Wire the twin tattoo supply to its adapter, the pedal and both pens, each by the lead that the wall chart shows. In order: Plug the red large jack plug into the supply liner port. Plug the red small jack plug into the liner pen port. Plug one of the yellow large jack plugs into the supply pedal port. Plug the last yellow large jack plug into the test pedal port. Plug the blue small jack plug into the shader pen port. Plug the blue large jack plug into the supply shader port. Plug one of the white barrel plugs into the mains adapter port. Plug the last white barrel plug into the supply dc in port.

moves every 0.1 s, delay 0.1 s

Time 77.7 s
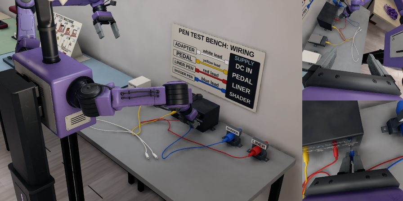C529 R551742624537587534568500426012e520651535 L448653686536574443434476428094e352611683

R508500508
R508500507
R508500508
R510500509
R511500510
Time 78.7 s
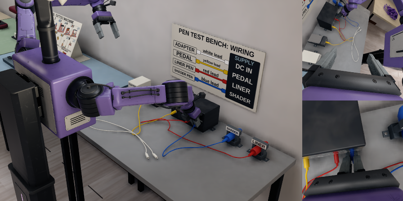C529 R554742627536587533568500426012e520652539 L448653685536574443434477428094e352611683

hold
R503500503
R499500500
R498500499
hold
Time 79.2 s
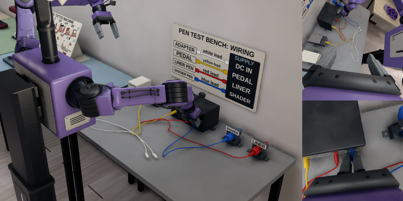C529 R554742627537587533568500426012e520651538 L448653686536574443434476428094e352611683

hold
hold
hold
R499499499 L500500500
R499499499501500500510
R499499500500499500509 L499500500
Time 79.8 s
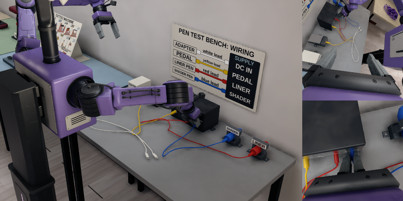C529 R554742627537586534568500426012e520652537 L449653686535574443435476428094e352611683

R500500501
L499500499e504489491
R501501501500500500500 Le510478482
Le516468472
Le521465467
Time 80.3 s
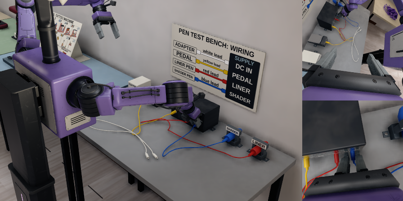C529 R554742627537586534568500427021e520652537 L449653686535574443434476428094e354606679

Le526466464
Le529468462
R499499500 L500500500500500500460e531473463
R497494498 L505503496499501498460
R495487494 L511507489497502495460
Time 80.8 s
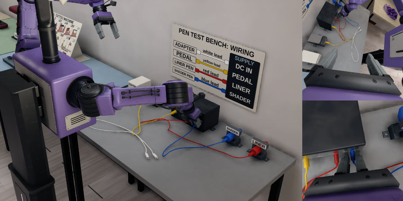C529 R554742627537586534568500427021e520651537 L449653685535574443434476429058e364595667

R491474486500504500500 L520517476494505490465
R488462477500509500500 L526526464491506485500
R491456461500518500500 L532535452490507481500
R498457446500526500500 L536541444489506478500
R506462433500533500500 L538544439491504478500
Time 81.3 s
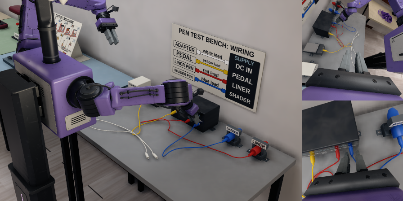C529 R551731620540586531561500421021e518645526 L457661675541563434427480435019e367598671

R513468425500538500500 L538546436493502479500
R516471422500540500500 L537546435495499481500
R517473421499541500500 L536546435497497482500
R516475424499538500500 L535546435500494485500
R514477429499535500500 L535547435502492488500e531529522
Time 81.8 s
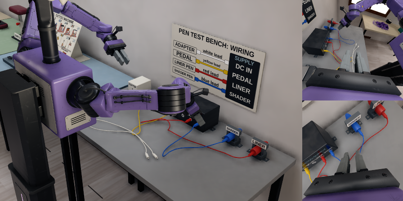C529 R556719593550586510519501402021e513644508 L471678652554545429422495438019e375606680

R511482441499527500500 L534548436505491492500
R509486455499520500500 L533550437508490496500
R506492471 L529548442510491500500
L525545448511492504500
R501498494 L520542451511494507500
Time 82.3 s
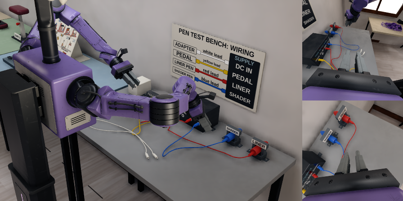C529 R560713574551586495489501401021e509647498 L484695629565545439429506430019e389620687

L519542448512497510500e537577518
L520544443514499513500e551563499
L522545438515502515500
L524546433515505517500
L524549432515509518500e576505435
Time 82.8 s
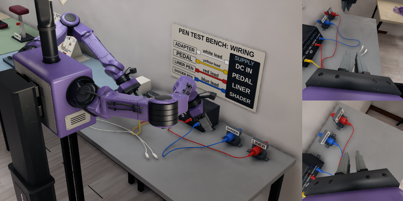C529 R560713573551586494488500401021e509647498 L492712609558563449430508429019e408639685

L523552434514512518500
L518555440513514517500
L513555448512515516500
L508547460510513512500
L504536471508510509500
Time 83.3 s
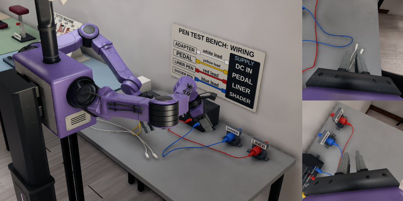C529 R560713573551586494488500401021e509646498 L499732587534582455419502442019e430650663

L502522483
hold
L500505497
hold
hold
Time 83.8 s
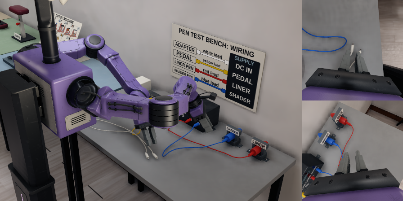C529 R560713573551586494488500401021e509646498 L500739581526586457415500448019e433654658

L500500500
hold
hold
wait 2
L502506497
L504513494
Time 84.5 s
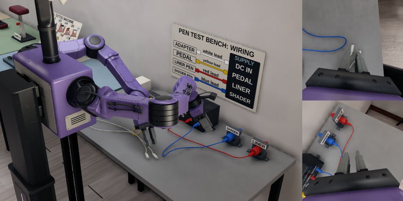C529 R560713573551586494488500401021e509646498 L500740581526586457415500448019e433654658

L507523490
L509528488500501500500
L508527488
L506522490
L504514493
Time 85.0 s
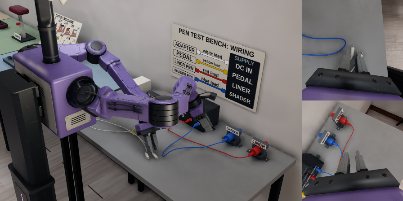C529 R560713573551586494488500401021e509646498 L503748577526587457414500448019e435662652

hold
hold
L500500500500499500481
hold
hold
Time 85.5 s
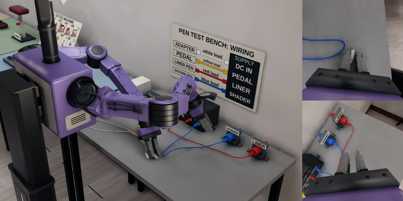C529 R560713573551586494488500401021e509646498 L503750576526586457414500448011e435663651

L500500501500500500500
hold
hold
L500500500
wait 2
L500492500
L500482501500498500500
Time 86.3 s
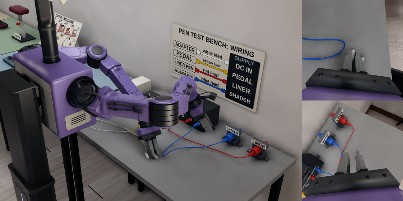C529 R560713573551586494488500401021e509647498 L504750576526587457415500448011e435663651

Re500500500 L499464506500493500500e498466509
L496452515500488500500e494451515
L490452534500482500500e487442525
L483462554500478500500e478442535
L477476571500474500500e472445538
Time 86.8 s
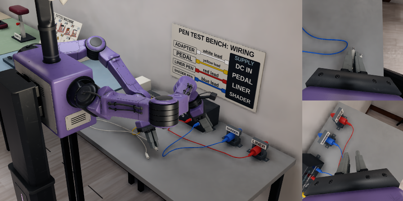C529 R561713573551586494488500401021e509647498 L502737581531586461421500438011e433648657

Re500503499 L474488581500472501500e468450536
L473495585500470501500
L472499587500469501500
L472500587500468501500
L471500588500467501500
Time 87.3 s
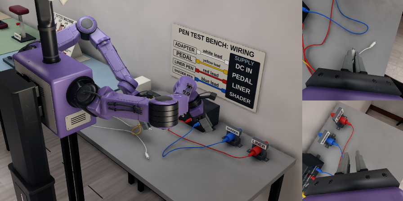C529 R560713573551586494488500401021e509647498 L494733611543586474448500414011e420631670

L470500588500466500500
L470501589500466500500
L470501589500465500500
L470501589500465500500
L470501589500465500500
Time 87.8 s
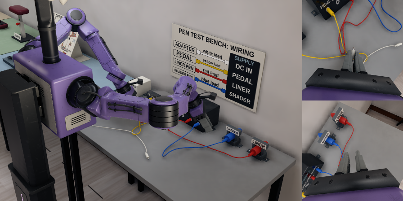C529 R560713573551586494488500401021e509647498 L483733643550586494488499401011e403630685

L469501589501466501500
L469502590501466501500
L468501589501467501500
L468502589501468501500e459502515
L468502589501469501500e462502512
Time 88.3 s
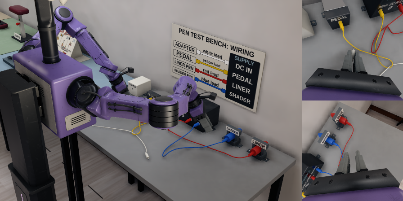C529 R560713573551586494488500401021e509647498 L472733675548586515530499405011e386631694

L472506589500471500500e471505509
L478511586500473500500e480510508
L490518575500477500500
L501523561501481501500
L508524543501487501500
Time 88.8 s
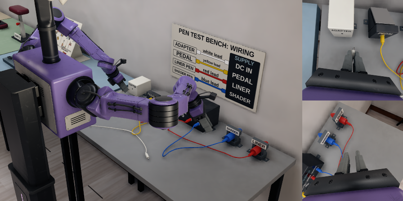C529 R560713573551586494488500401021e509647498 L464736705540587530561499421011e379634697

L511520528
L509513515
hold
hold
hold
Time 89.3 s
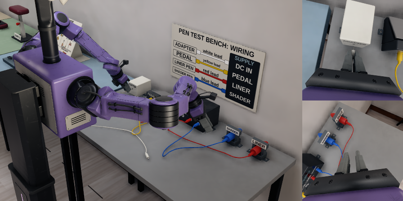C529 R560713573551586494488500401021e509647498 L467742715537587534568500426011e384638697

hold
hold
L501501501
L502501503
L503501504
L504500505
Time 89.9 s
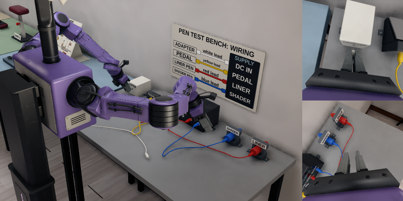C529 R560713573551586494488500401021e509647498 L467742715537587534568500426011e384639697

L505500505
L506499505
L506499506
L507500507
L508500507
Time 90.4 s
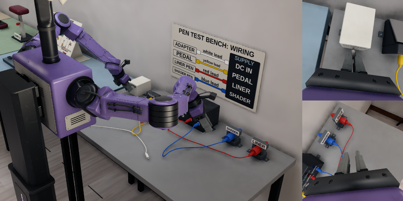C529 R560713573551586494488500401021e509647498 L469742717536587533568500426011e386639697

L509500508
L509500509
L510500510
L510500510
hold
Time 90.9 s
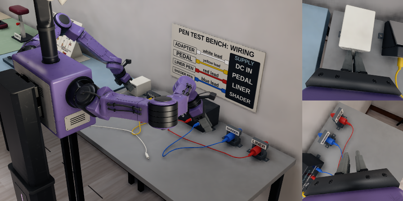C529 R560713573551586494488500401021e509647498 L470742718535588533568500426011e387640696

hold
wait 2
L503500503
L500500500
L499500499
hold
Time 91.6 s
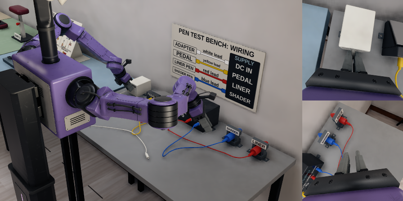C529 R560713573551586494488500401021e509647498 L470742718536587533568500426011e386640696

hold
hold
hold
hold
L500500499500500500510
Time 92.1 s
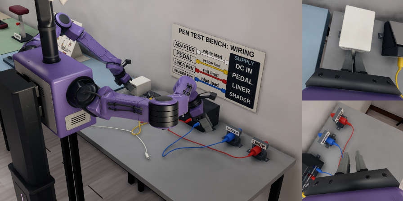C529 R560713573551586494488500401021e509647498 L470742718537587534568500426011e386640697

R499500500500501500497 L500499499500500500508
R493502501500503500500 L498493497
R484505502500506500500 L493484494
R468511506500513500500 L484470486
R453516508500520500500 L474457477500500500540
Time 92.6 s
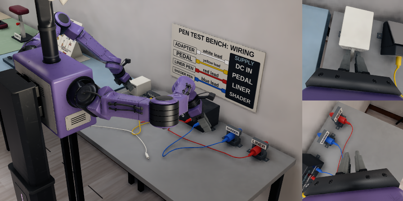C529 R557714574551586491483500401018e509646499 L468739716537587534568500426019e384637696

R438520510500529500500 L465451469500500500540
R428523511500535500500 L460452464500500500540
R423524512500539500500 L463461467500500500535
R421526513500541500500 L471472473
R421526513500542501500 L481484483
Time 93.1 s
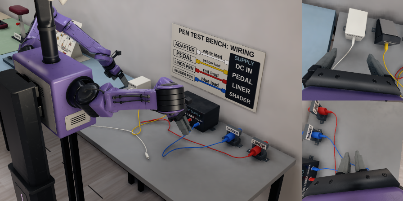C529 R532722578543586472445501417018e516642517 L456723705537586534567500426094e368626695

R420526514500542501500 L490492490
R419527514500541501500
R419527514500540501500
R426530510500535501500
R438531505500529501500
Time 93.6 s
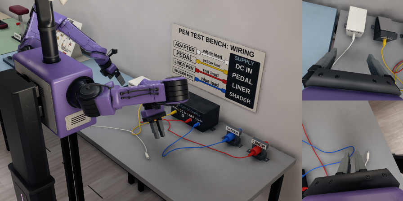C529 R503732583524586455411501455018e520649538 L453721703537586534568500426094e365625694

R458529500500519501500
R476524496
R490516496
hold
hold
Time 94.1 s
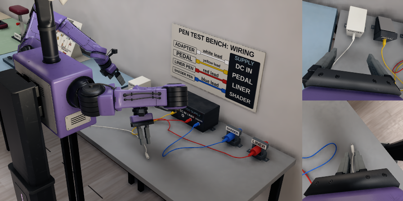C529 R493740582516586451405500470018e520657542 L453721702537586534568500426094e365625694

hold
hold
R501506496
R502512493
R504521487
R505526485
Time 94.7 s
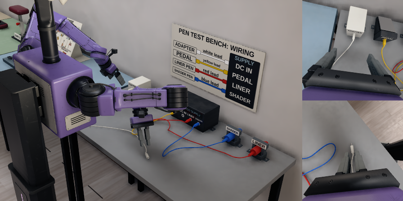C529 R493742581515586451405500470018e520659541 L453721703537586534568500426094e365625694

R505525485
R504520488
R502512493
R501507496
hold
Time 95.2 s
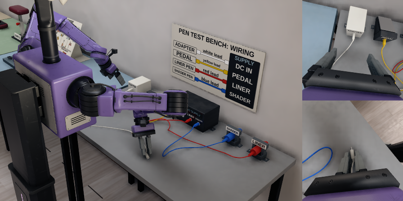C529 R495750577515586451405500470018e520662538 L453721702537586534568500426094e365625694

R500501499500500500482
hold
hold
hold
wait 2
R500491500500499500500
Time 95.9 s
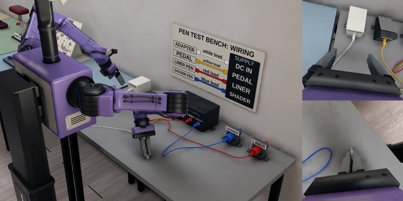C529 R495751576515586451405500470010e520662538 L453721703537586534568500426094e365625694

R501481501500496500500
R504466505500487500500
R508456511500476500500
R516455523500466500500
R523462535500459500500
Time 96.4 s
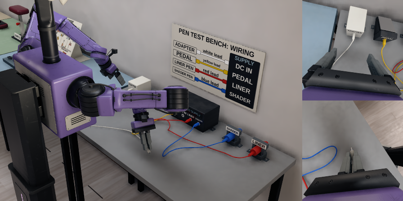C529 R497740579524586456412500453010e520654538 L453721702537586534568500426094e365625694

R528475545500456500500
R531486551500455500500
R531494553500455499500
R531497554500454499500
R529499554501454499500
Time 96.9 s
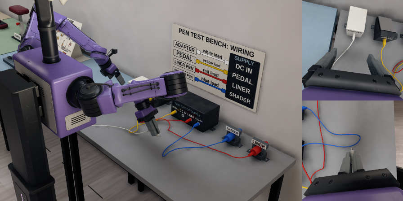C529 R507733596544586474450499413010e519645546 L453721703537586534568500426094e365625694

R529499554501454500500
R528500554501454500500
R528500554501454500500
R527500555501454500500
R528501556501454500500
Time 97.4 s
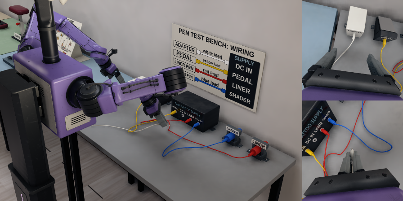C529 R517733616550586503506499400010e518644548 L453721703537586534568500426094e365625694

R529505557501454500500
R531510557501454500500
R531517552502458500500
R530521545502464500500
R525522534502475500500
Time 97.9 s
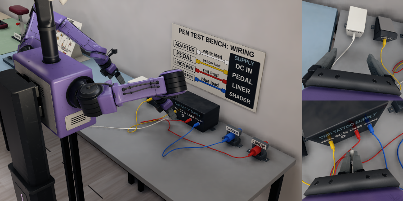C529 R528737636541586529558499419010e519648549 L453721703537586534568500426094e365625694

R519519523
R512513513
hold
hold
hold
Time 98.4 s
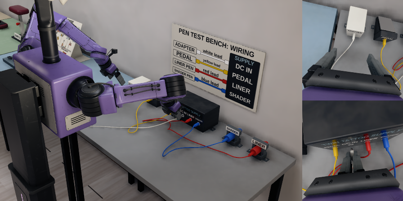C529 R533742642537586535568500426010e519652551 L453721703537586534568500426094e365625694

hold
R500500501
R501500502
R502500503
R504500504
R505500505
R505500505
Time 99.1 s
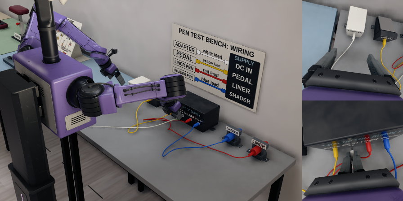C529 R534742643537586535568500426010e518653552 L453721703537586534568500426094e365625694

R505500505
R505500505
R506500505
R506500506
R507500506
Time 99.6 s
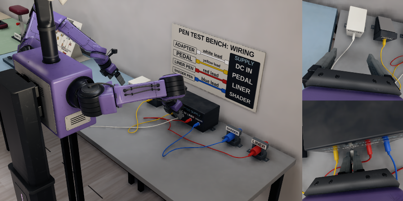C529 R535742644537586534568500426010e518653553 L453720702537586534568500426094e365625694

R508500507
R509500508
R510500509
R511501509 L502501502
hold
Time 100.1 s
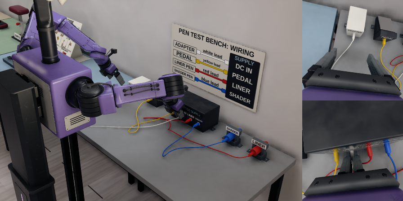C529 R537742646536587534568500426010e518653554 L453720702537586534568500426094e365625694

R508500507
hold
hold
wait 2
R503500503
R500500500
